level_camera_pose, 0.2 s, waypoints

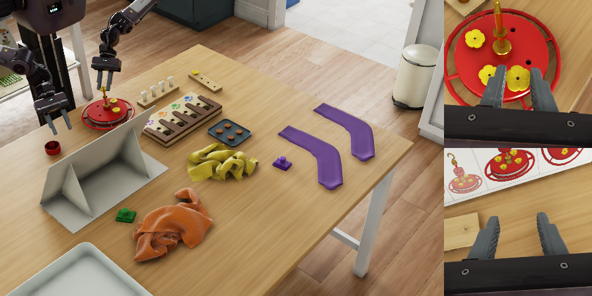R -575 1176 1513, 40 71 -58, -83 0 -56, 44. L -484 1206 1823, -11 71 -70, -99 0 16, 27. Base. Camera 2112, 0 64 77, 100 0 0
R356794628540571442417500444044 L379801706489571430401500516027 B500500500

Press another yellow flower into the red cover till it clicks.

R356794628540572443418500443044 L373807695478570432405500531000
